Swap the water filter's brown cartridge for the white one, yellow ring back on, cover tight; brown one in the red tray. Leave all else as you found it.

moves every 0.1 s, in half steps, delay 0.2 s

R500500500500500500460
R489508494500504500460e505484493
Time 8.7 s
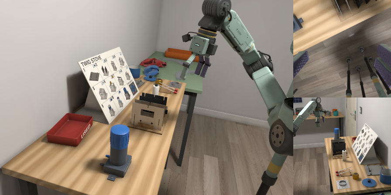C524 R546559428486599499565510575120e622551460

R472522484499512497460e505466487
R451538470497522497460e482466485
R434548458498530495464e446484492
R425550448498532495500e420498493
R419546442496534494500e403504492
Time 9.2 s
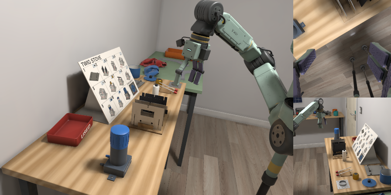C524 R537566422488599500575509565090e618545457

R416540437495536496500e400502484
R415532434497536497500e399498475
R416524431499536496500e400492465
R416516424499536496500e400484452
R417512422498536495500
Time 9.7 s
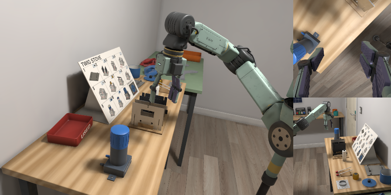C524 R516576406494600500592506539072e592544452

R420508425497534497500
R421504424499534497500
R424504427501532496500
R435504437501528498500
R451504453500520500500
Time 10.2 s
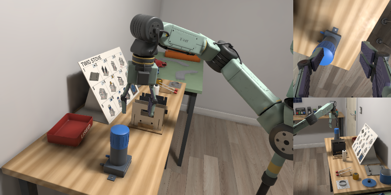C524 R495578386499600500600501508072e569539435

R473500476500512500500
R487498489
hold
hold
R500504500
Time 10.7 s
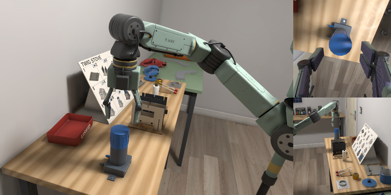C524 R488579380500600501600500498072e562539427

R498524499
R496546499
R494566498497500501500
R496578499
R497570501
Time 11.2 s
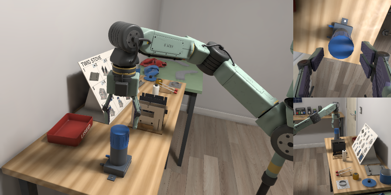C524 R488587379500600500600500498072e561542430

R497550501500508500500
R500524500500544500500
R500506500500574500474e503490497
R500498500500560500500
R500500500500526500500
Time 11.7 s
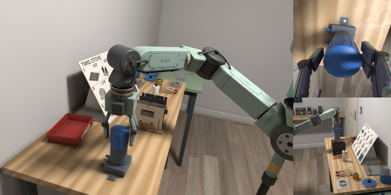C524 R487598380500600500596500471072e561545432

R500502500
hold
hold
hold
hold
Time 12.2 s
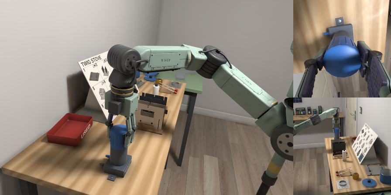C524 R487598380500600500592500460057e561545431

R500502500500452500500
R500500500500406500500
R500500500500384500500
R500500500500384500500
R500500500500382500500
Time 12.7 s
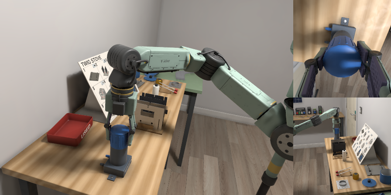C524 R487598380500600500599500511056e560548432

R500500500500382500500
R500500500500386500500
R500500500500384500500
R500500500500382500500
R500500500500384500500
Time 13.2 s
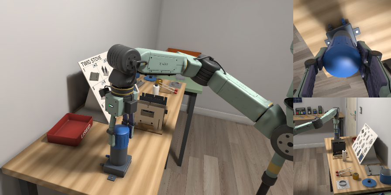C524 R487598380500600500540500592056e558555433

R500500500500382500500
R500500500500384500500e500500500
R500500500500384500500
R500500500500384500500
R500500500500384500500e502496501
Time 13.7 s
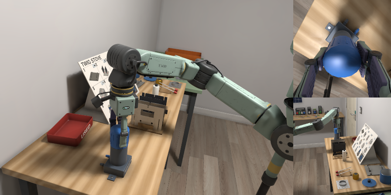C524 R487597380500600500441500581056e557557434

R500500500500382500500e503490499
R500500500500384500500
R500500500500384500500e497510501
R500500500500384500500e504494501
R500500500500384500500
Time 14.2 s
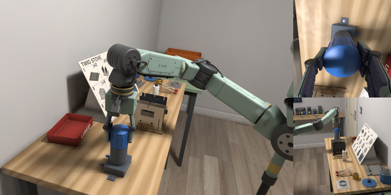C524 R487597380500600500400500490056e556558434

R500500500500382500500
R500500500500382500500e504496501
R500500500500382500500e504488499
R500500500500384500500
R500500500500382500500
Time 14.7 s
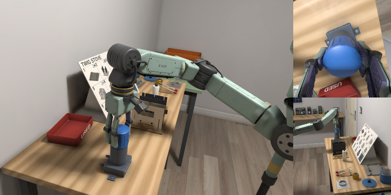C524 R487597380500600500457500410056e557557434

R500502500500392500511
R500502500500428500500
R500500500500478500500
R500498500500538500500
R500500500500588500500
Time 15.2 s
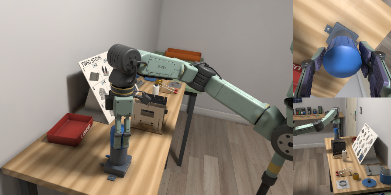C524 R487597380500600500528500404067e556560434

R499500502500614500500
R500500500500616500500
R500500500500614500500
R500500500500616500500
R500500500498616499500
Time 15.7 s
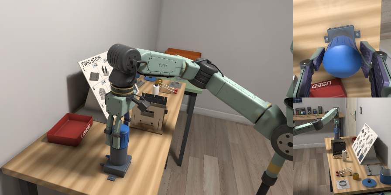C524 R487597380500600500441500419067e557556433

R500500500500616500500
R500500500500616500500
R500498500500616500500e513466494
R500498500499616502500
R500500500500616500500e502498501
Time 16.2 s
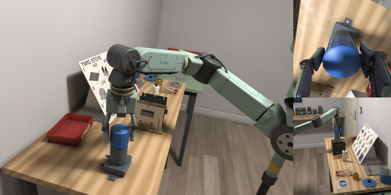C524 R487597380500600500400500499067e559551433

R500500500500616500500
R498502499498618499500e499506502
R500498500500616500500e502500501
R500500500500614500500e500500500
R500500500500616500500e499504502
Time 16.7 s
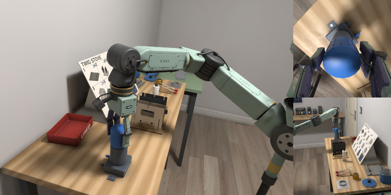C524 R487597380500600500458500591067e560548432

R500500500500616500500
R500500500500614500500e500500500
R500500500500616500500e499504502
R500502500500618500500
R499500502500616500500e499504502
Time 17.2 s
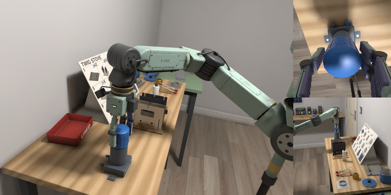C524 R487597379500600500557501582067e560548432

R500498500500616500500
R500502500500616500500e497506501
R500500500500616500500e497504501
R501500498500606500479
R500500500500570500500
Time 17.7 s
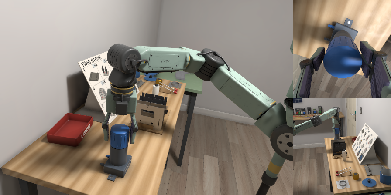C524 R487597380500600500600500492067e560548432

R500500500500530500500
hold
hold
R500500500500452500500
R500500500500406500500
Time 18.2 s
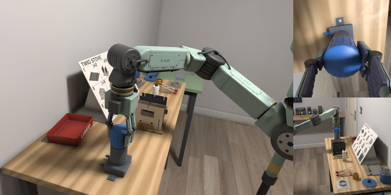C524 R487597380500600500592500461057e560546432

R500500500500386500500
R500500500500386500500
R500500500500384500500
R500500500500384500500e487532502
R500500500500382500500
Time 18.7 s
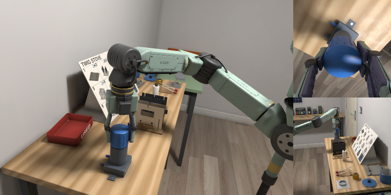C524 R487597380500600500586501550056e558552433

R500500500500384500500
R500500500500382500500
R500500500500382500500e500498500
R498500499500382500500
R498500499500384500500
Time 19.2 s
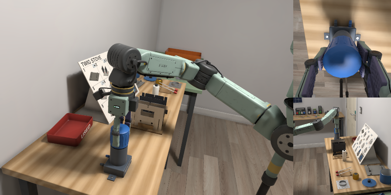C524 R487597380500600499499501600056e557557434

R498500499500382500500e501498498
R498500499500384500500e506488500
R498500499500384500500
R498500499500384500500
R498500499499384502500e502496501
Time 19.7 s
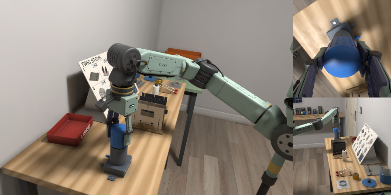C524 R487597380500600500413500550056e557557434

R498500499499384502500
R498500499500384500500
R498500499499382502500e502498501
R498500499499384502500e506486500
R498500499499384502500
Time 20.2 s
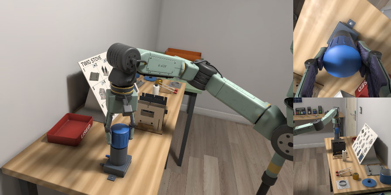C524 R487597380500600500413500451056e556558433

R498500499499386502500
R500500500499386502500e500496500
R500500500499384502500
R500500500499390502511e499502502
R500500500500426500500
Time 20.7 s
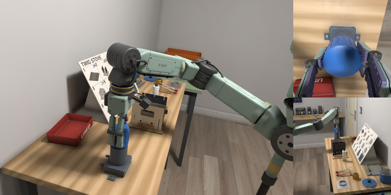C524 R487597380500600500498500400056e557557433

R500500500500478500500
R501500498500540500500
R500500500500588500500
R500498500500610500500
R499498502500618500500
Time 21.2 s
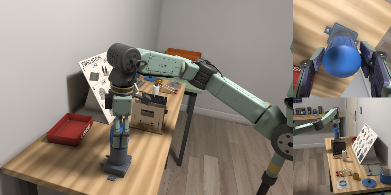C524 R487597379500600500501500400067e557556433

R500500500497616501500
R500500500499614502500
R500500500500616500500
R500500500500616500500
R500500500498616499500
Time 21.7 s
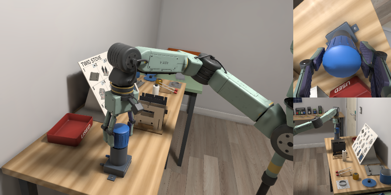C524 R487597380500600500414500449067e559551433

R500500500500614500500e504492499
R500500500500616500500
R500500500500618500500e500500500
R500498500500616500500e499506502
R500500500500616500500
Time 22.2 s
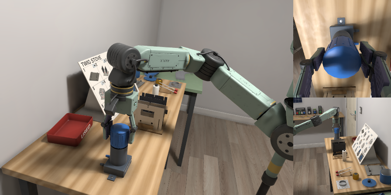C524 R487597380500600500413500549067e560547432

R500500500500618500500e500500500
R500500500500618500500
R500502500500618500500e499506502
R500500500500616500500e499506502
R500500500500616500500
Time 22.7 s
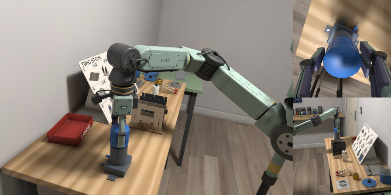C524 R487597380500600500498500600067e560547432

R500500500500616500500e501502503
R500498500500616500500
R500500500500616500500e502498501
R499500502500618500500e499502502
R500502500500618500500
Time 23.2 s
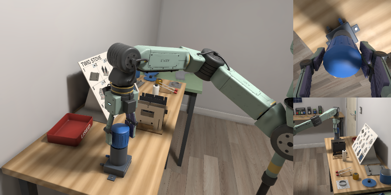C524 R487597380500600500585500553067e560547432

R500500500500616500500e500500500
R501498498500608500479e497508501
R500500500500572500500
R499500502500528500500
R500500500500506500500
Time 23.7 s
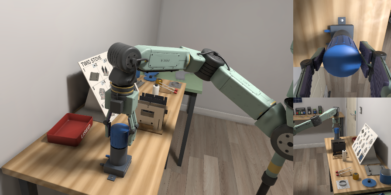C524 R487597380500600500593500463060e560548432

hold
hold
R500500500500452500500
R500500500500406500500
R500500500500388500500
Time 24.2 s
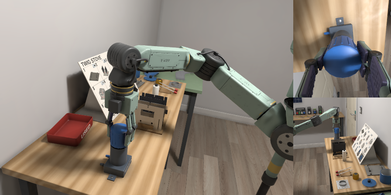C524 R487597380500600500596500472056e560548432

R500500500500384500500
R500500500500384500500
R500500500500384500500
R500500500500382500500
R500500500500384500500
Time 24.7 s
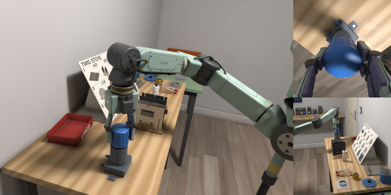C524 R487597380500600500573500568056e558554433

R500500500500382500500e497510501
R500500500500384500500e500500500
R500500500500386500500
R500500500500382500500
R500500500500384500500e504496501
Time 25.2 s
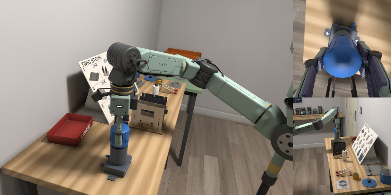C524 R487596380500600500478500598056e557557433

R500500500500382500500
R499500502500384500500
R498500499500384500500e502498501
R498500499500384500500e504488499
R498500499500384500500
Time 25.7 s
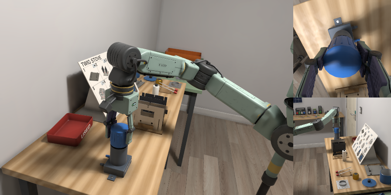C524 R487596380500600500405500531056e556557433

R498500499500384500500e501506503
R498500499500382500500e503492499
R498500499500384500500
R498500499500382500500
R498500499500386500500e500502500
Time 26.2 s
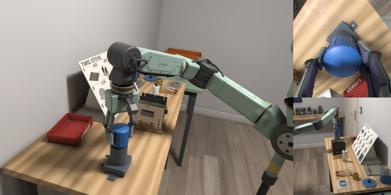C524 R487596380500600500426500433056e557557433

R498500499500386500500e504490499
R498500499500382500500
R498500499500392500511
R498500499500426500500
R498500499500474500500
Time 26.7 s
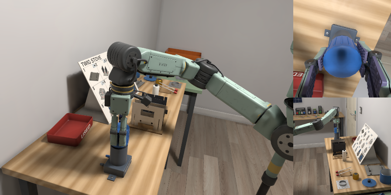C524 R487596380500600500517500401056e556558433

R500500500500540500500
R502500501500588500500
R502500501500612500500
R500500500500618500500
R500500500500616500500
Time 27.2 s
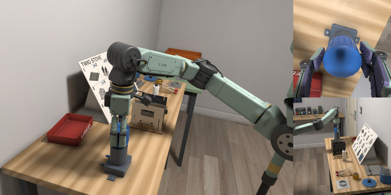C524 R487596380500600500480500402067e557556433

R500498500498616499500
R500498500498618499500e511472498
R500500500500616500500
R500500500500616500500
R500500500500616500500e507486498
